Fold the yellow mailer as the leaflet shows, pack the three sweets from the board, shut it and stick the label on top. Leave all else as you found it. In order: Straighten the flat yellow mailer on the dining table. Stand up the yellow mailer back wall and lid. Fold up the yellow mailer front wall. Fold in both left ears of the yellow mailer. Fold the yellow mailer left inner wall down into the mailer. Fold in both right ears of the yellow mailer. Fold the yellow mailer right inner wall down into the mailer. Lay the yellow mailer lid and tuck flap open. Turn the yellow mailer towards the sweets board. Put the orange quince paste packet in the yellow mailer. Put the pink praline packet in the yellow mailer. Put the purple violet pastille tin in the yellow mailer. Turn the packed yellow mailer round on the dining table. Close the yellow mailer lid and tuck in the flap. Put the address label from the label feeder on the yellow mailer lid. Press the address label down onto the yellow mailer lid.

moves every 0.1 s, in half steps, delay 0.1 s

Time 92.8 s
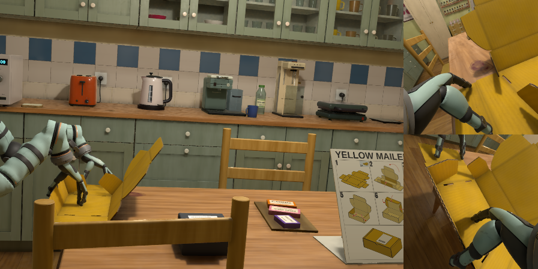C508 R404606608472595485585532542081t514494603i517589604m504594604e359594554 L415610668508590458404495472081t512509604i517416606m504406604e325595706

Rm498506501 L504470500m498516502
Rm497505501 L498462500498500500500m499515501
L486464502494498498500
L466478507484496496500
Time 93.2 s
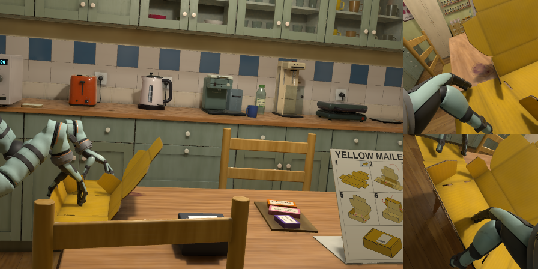C508 R404606608472595485585532543081t513494603i517589604m505591605e359594554 L415604668507590457404494471081t512509604i517416606m502413605e327594707

Rm496506501 L450496513474496489500m500505500
L444506516468496487500m501492500
Rm496505501 L440510516466496487500m502490500e396532495
R498528492m496504501 L440512516466494485500m501492499
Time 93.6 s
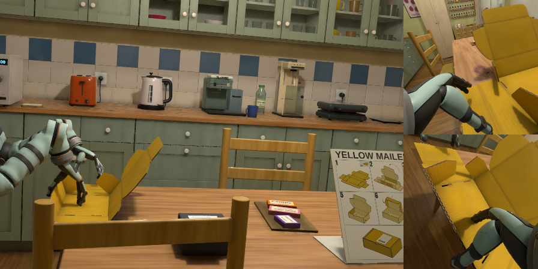C508 R404606608472595485584532543081t512494603i517589604m504591605e359594554 L405602670515580442405496469079t512509604i517416606m502421606e313598709

Rt501501501 L440512516466494485500
L440510516466496485500m500498500
L440512516466496485500
Rm495503501 L440512516466494485500
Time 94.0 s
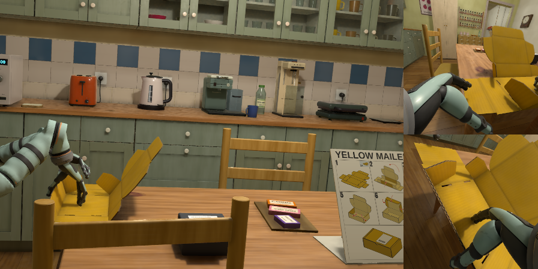C508 R404606608472595485584532543081t513492603i517589604m504591605e359594554 L391604674526561425406499466081t512509604i517415606m503413605e289602706

L446510515470494487500e417496468
L468506507482496494500
Rm495502501 L492504502492500498500
L502502498
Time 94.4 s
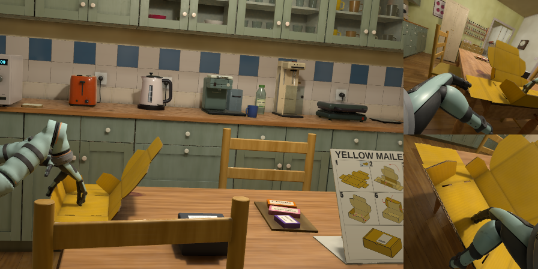C508 R404606608472595485584532543081t513492603i517589604m504592605e359594554 L380605677534541416407500462081t512509604i517415606m503412605e272601700

Rt501502500m495501501
hold
Rm495501501
hold
Rm495500502
hold
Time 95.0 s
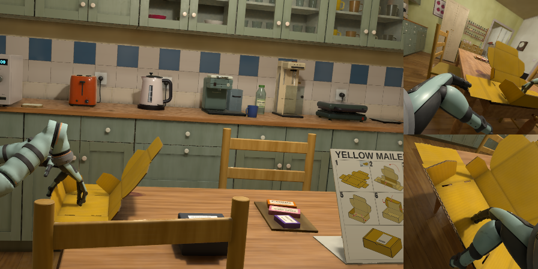C508 R404606608471595485584532544081t513493603i517589604m504591604e359594554 L380606677534540415407500463081t512509604i517415606m503412605e271601700

hold
hold
Rm495499502
Rm495499503
hold
hold
Rm494498503
hold
hold
hold
R498528490494502512500
Rm495498502
Rm495498502
hold
hold
hold
hold
Rm495497502
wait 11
Rm495496503
hold
hold
hold
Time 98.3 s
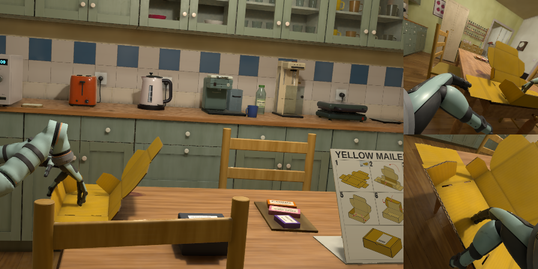C508 R404606609472595485584532544081t513493603i517589604m503590605e359594554 L380606677534540415407500463081t512509604i517415606m503412605e271601700

hold
hold
hold
hold
hold
Rm496496503
hold
hold
hold
hold
hold
hold
hold
hold
Rm496495502
hold
hold
hold
hold
Rm496495503
hold
hold
hold
hold
Rm495495504
hold
hold
hold
hold
hold
hold
hold
Rm496495502
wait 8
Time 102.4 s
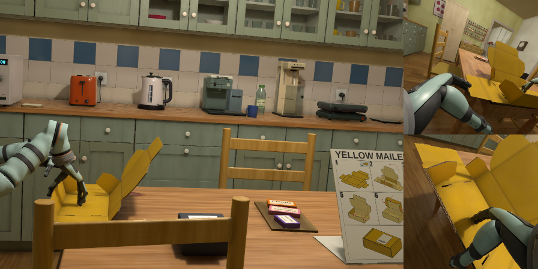C508 R404606609472595485584532544081t513493603i517589604m503590605e359594554 L380606677534540415407500463081t512509604i517415606m503412605e271601700

hold
Rt500502500
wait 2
R498528490t499504502i500496502m496490503e502500496 L506532502
R500528492t499505502i500497502e506496492 L512562506500502500500t500501500i500496499m500499500
R500528492m496490503e508494490 L514562504m500498500
R500530492t500508503i500497500m498494502e508494490 L512546496502502500500
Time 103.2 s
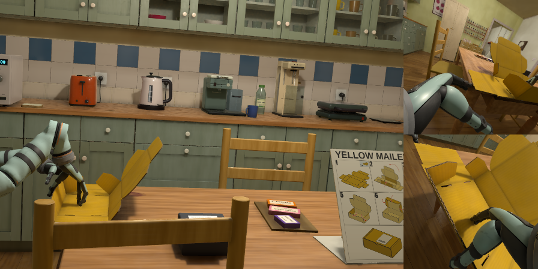C508 R405606609472595485584532544081t512492603i517586605m503588605e360593553 L381614678533540415407500464081t512510603i517414605m503412606e272602698

R500530492i500501500m500498501e504498494 L511526478502502502500
Rt501514502i500498501m500498501e498500500 L509510464
R498528492t501525501i500492501m500495501 L509498460
R500528492t502535498i500482502m499490502 L507488464
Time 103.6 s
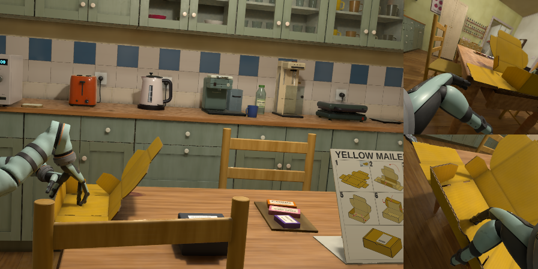C508 R406607609471594485584533543073t513499605i518583606m504585604e362591551 L383620673532541414406500465081t512510603i517412604m503410606e275605695

Rt502530497i499481502 L505472476
Rt501520495i499483501m500485499 L504454488500502500500
Rt500511497i499481499m500491499 L508442492500508500500e515496522
Rt499504498i499484499m500497499 L512438492500512500500i501499500
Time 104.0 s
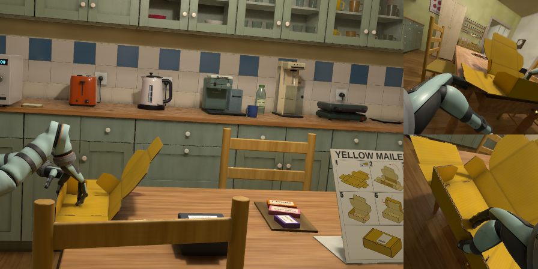C508 R406607609471595486584532543046t514519604i518583606m504572605e361591551 L384612669531541414406500466081t512510603i517411604m503410606e276605694

Rt499500500i500486500m500503501 L518436492504520500500
Rt499499500i500492500 L526438493508526502500
Rt498499501i500496501m500503501 L532446491508526502500i502498499
Rt498501501i500497501m500502500 L538456491508524500500
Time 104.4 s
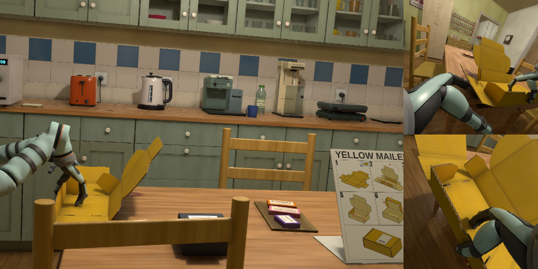C508 R406607609471595486584532543051t515511604i518576605m504573606e361591551 L388599667517544412402500481081t512510603i517412605m503410605e285601706

Rt498503501i500498501m500502500 L552468493508518500500
Rt499501500 L564476496506512500500i502497499e582486514
R494524492i500501500m500502500 L568482496504508502500e580488502
Rt499501500 L570488496504504504500
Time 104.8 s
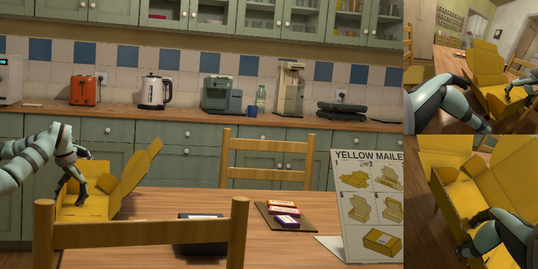C508 R406607609470594485584533543052t513509604i518574605m504573605e362591552 L399593667505548413400500494081t512510603i518411604m503410605e303596714

L570498496502502510500
Rt499500500 L570508492500500516500
L570512492498500518500i501500500
L568514490497500520500
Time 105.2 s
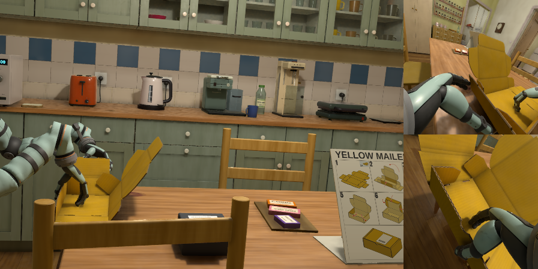C508 R406608609470594485584534543053t513509604i518574605m504573605e362591552 L415593666499549413401490496081t512510603i518410604m503410605e320592714

Ri500502501 L560514486495502524500t501500500i500501500
L553514481493504530500i499501501
L545514477491506532500
L539512473491506530500t502498501
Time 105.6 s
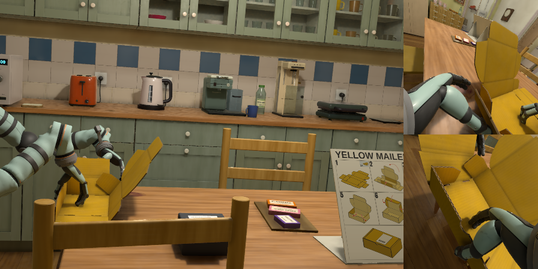C508 R406607609470594485584534543053t513508604i518574605m504574605e362591552 L427596663486542410405470501081t511512603i519410604m503410605e337585710

Rm500502500 L533508465491510526500t503498501
L523502455491512522500t503497501
L513498456496510516500
L503496462498504510500
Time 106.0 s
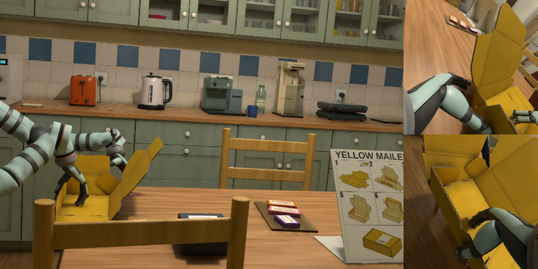C508 R406607609470594485584534543053t513508604i518574605m504574605e362591552 L433598655471531410412453512081t513512603i518411604m503410605e350578702

Rm500502500 L489492472500494504500t502497501
L475488481504486500500t502497501
L468486483506484500500e461528525
L468486483508482502500e463524521
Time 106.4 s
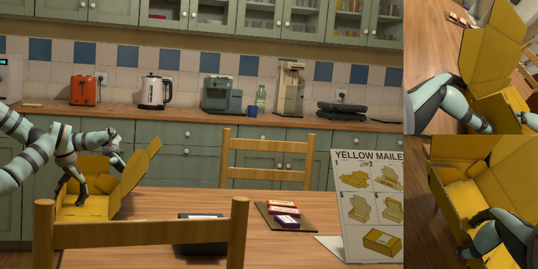C508 R406607609470594485584534543053t513508604i518574605m504574605e362591552 L429596650475532408413451506081t514509604i518410604m503410605e348580702

L471488481508476504500t501500500i499501500e465516523
L473488479506476506500t500501500
L480492485504486504500t500501499m500502500
L492498492502494502500t500501499
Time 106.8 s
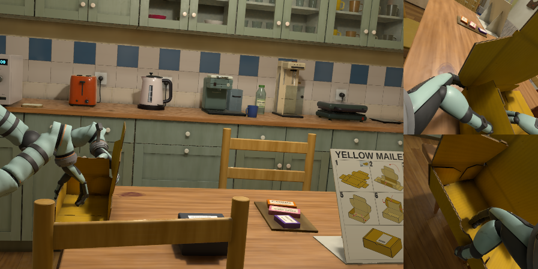C508 R406607609470594485584534543054t513508604i518574605m504574605e362591552 L424593646490536407415448490081t514509604i518411604m503407605e340583708

Lt500501499m500505500
Lt500502499m500506501
Lt500501499m500506501
Lm500506501
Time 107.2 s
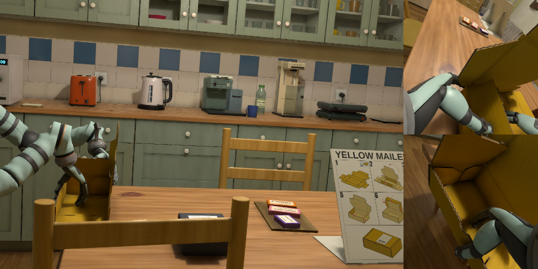C508 R406607609470594485584534543054t513508604i518574605m504574605e362591552 L423593646491536407415448488081t513509603i517411604m504408604e339584709

Lt500499500
Lt500498501m500507502
Lt500497501
Lt500496501
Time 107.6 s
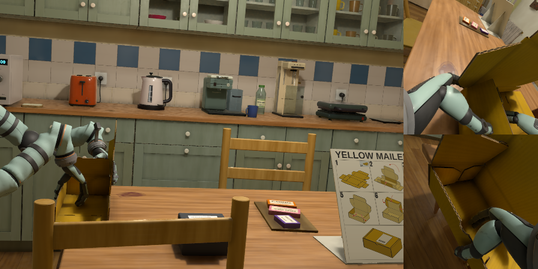C508 R406607609470594485584534543054t513508604i518574605m504574605e362591552 L423593646491536407415448488081t513509603i517411604m504409605e339584709

Lt500495501m499507501
hold
Lt500497501
Lt500498500m500507501
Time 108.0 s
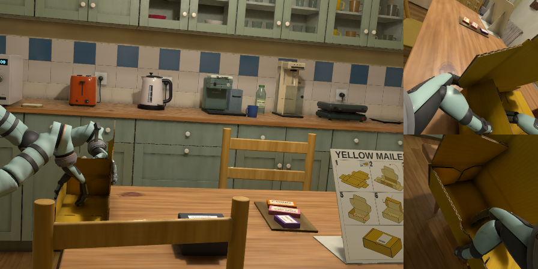C508 R406607609470594485584534543054t513508604i518574605m504574605e362591552 L423593646491536407415448488081t513508603i517411604m503410605e339584709

hold
hold
Lm500507501
hold
hold
Lt499498500m500508501
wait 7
Lm500508501
hold
hold
hold
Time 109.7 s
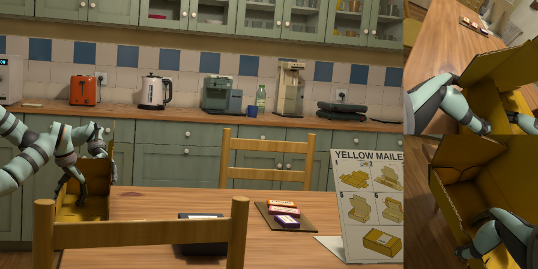C508 R406607609470594485584534543054t513508604i518574605m504574605e362591552 L423593646491536407415448488081t513507603i517411604m503410605e339584709

hold
hold
Lm501509501
hold
hold
Lt500499500
hold
hold
Lm500508501
hold
hold
Lm499508502
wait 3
Lm500508501
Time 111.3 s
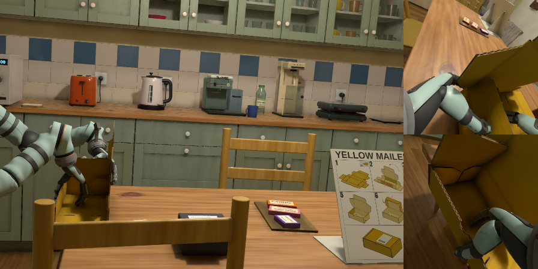C508 R406607609470594485584534543054t513508604i518574605m504574605e362591552 L423593646491536407415448488081t513507602i517411604m503411606e339584709

hold
hold
hold
hold
Lm500508500
hold
hold
Lt501499501m500507501
hold
hold
Lt501498500
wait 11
Lt500499500
hold
Lm499507501
hold
hold
hold
hold
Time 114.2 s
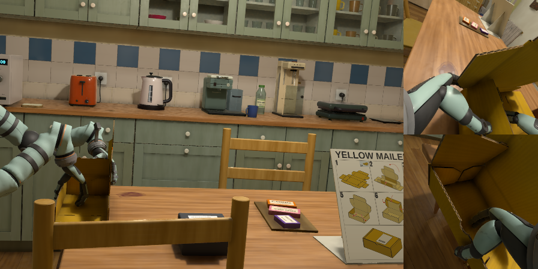C508 R406607609470594485584534543054t513508604i518573605m504574605e362591552 L423593646491536407415448488081t513507602i517411604m503410605e339584709

Lm500506501
hold
hold
hold
hold
hold
Lm501507501
hold
hold
hold
hold
hold
hold
Lm500506501
hold
Lm499506501
hold
hold
hold
hold
hold
hold
hold
hold
hold
hold
hold
hold
Lm500507501
hold
hold
hold
hold
hold
hold
Lm501507501
hold
hold
hold
hold
hold
hold
hold
hold
Lm499507501
hold
hold
hold
hold
hold
hold
hold
Lt500499500
hold
hold
hold
hold
hold
hold
Lm500507502
hold
hold
Lm501507501
hold
hold
hold
Lm500506500
hold
hold
hold
hold
hold
Lm499506501
hold
hold
hold
hold
hold
Lm500506501
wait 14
Lm501506501
hold
hold
Lm500506501
hold
L498496500502488498500
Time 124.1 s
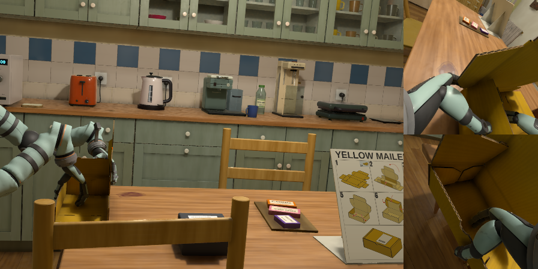C508 R406607609470594485584534543054t513508604i518573605m504574605e362591552 L423593646491536407415448488081t513507602i517411604m504410605e339584709

L492494504506474496500
L488494508508468496500
L490494508510464496500
L490494506510464496500t502500500m499505500
